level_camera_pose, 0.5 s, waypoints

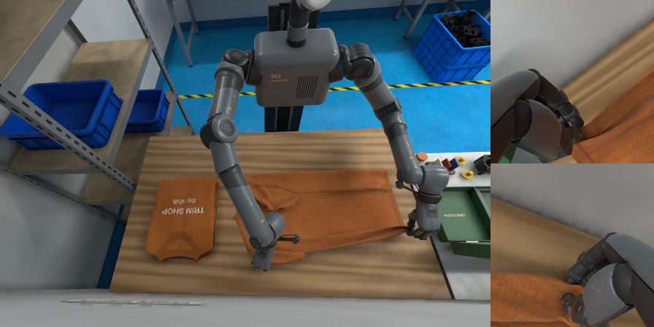R 7 938 87, 4 99 10, -44 10 -89, 3, tips 18 41 120, 25 60 123, 6 61 123, -14 60 121. L 546 887 179, -2 98 -18, 2 18 98, 0, tips 18 -45 120, 25 -58 125, 6 -57 124, -13 -51 121. Base. Camera 957, -7 87 48, 100 8 0
R502735272504599510456510411003t500500500i500500500m500500500r500500500 L637722295498598482502518598000t500500500i500500500m500500500r500500500 B500500500

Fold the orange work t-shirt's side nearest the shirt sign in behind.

R501735271504599510456510411000t502515494i499487496m500493498r500496500 Lt504471483i498525488m500512494
